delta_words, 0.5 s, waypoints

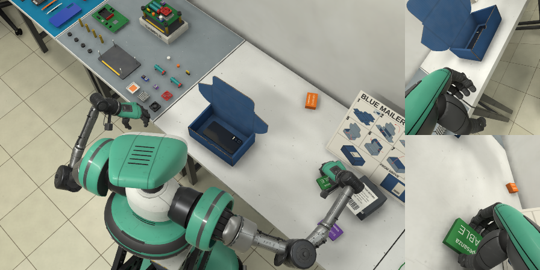R 380 1683 709, 10 99 5, -43 0 90, 45, tips 16 12 125, 21 72 126, 4 72 125, -13 72 121, -28 88 110. L -383 1573 925, 0 100 0, -98 0 -21, 50, tips 15 -14 125, 21 -79 126, 4 -79 125, -13 -80 121, -28 -82 109. Base. Camera 1699, -6 87 48, 100 7 0

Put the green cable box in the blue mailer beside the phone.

R right 2 up 82 near 2 cw 1 close 14t500532493i499479495m501491498r500497499l500501499 L right 1 away 1 tipaway 0 close 2t500500500i500500499m500500499l500500500 B500500500
